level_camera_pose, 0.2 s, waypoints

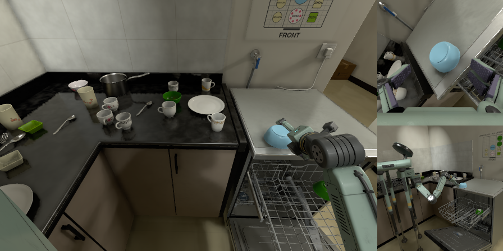R 372 405 439, 21 56 80, 60 57 -55, 120. Base. Head 32 39. Camera 1346, 0 63 78, 100 0 0
R593601360521556580560557445120 B500500500 E500500

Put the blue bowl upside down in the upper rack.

R594604363525568569591508459120
